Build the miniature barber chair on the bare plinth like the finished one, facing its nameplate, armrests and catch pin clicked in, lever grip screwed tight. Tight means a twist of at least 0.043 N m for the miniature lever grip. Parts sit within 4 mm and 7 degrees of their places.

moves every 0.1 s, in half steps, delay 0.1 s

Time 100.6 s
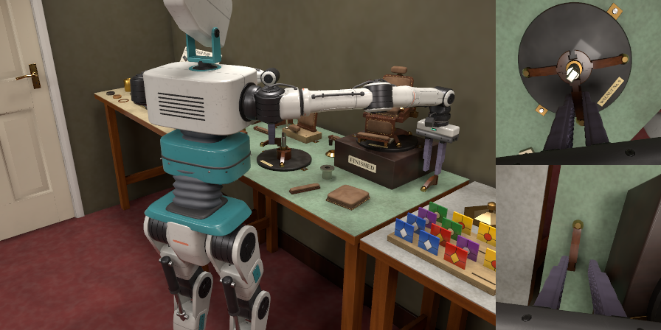C524 R660678624500600500435500576032e598598585 L524673692500600500485500401013e451607709

L492510503502502501500
hold
hold
L493508502
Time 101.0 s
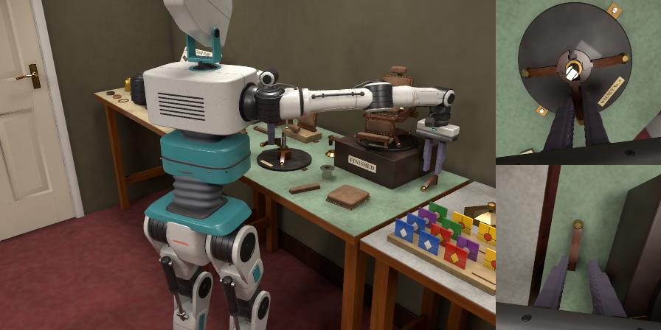C524 R660678624500600500435500576032e598598585 L524673692501600500484501401013e450608710

hold
hold
L492510503499500504500
L489514504499498507500
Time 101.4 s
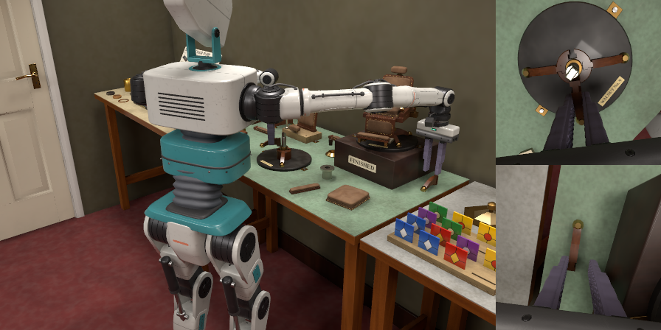C524 R660678624500600500435500576032e598598585 L523673692501600500484501401013e449608710

L490516502
L498510499
L500510500
L500510500
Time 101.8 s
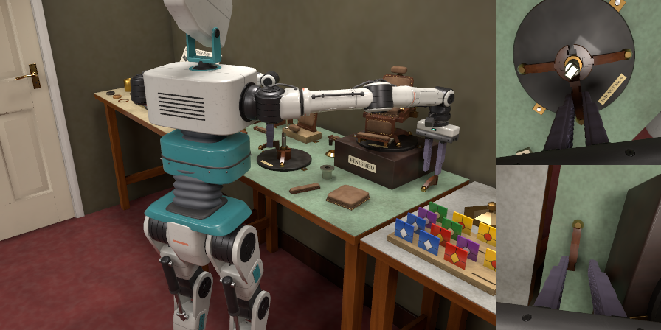C524 R660678624500600500435500576032e598598585 L522676693498600500485500401013e450609709

L500514500
L500518500
L502500501500500500500
hold
